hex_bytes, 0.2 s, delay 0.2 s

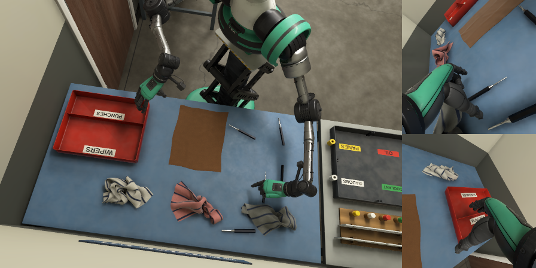R -133 1053 541, 0 100 0, -78 0 -62, 96, tips 15 -12 123, 21 106 124, 4 106 125, -13 107 122, -28 104 102. L 377 1212 208, -1 100 -1, 98 1 -18, 71, tips 15 12 123, 15 -106 124, 6 -43 76, -10 -40 66, -22 -39 59. Base. Camera 2083, 6 93 36, 100 -7 0

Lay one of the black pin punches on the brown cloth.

8008008008008008000008008008008008008008008008008008008008008008007E281984280080080084D80279C7DE7FF8847C5800800800800800800800800800800800800
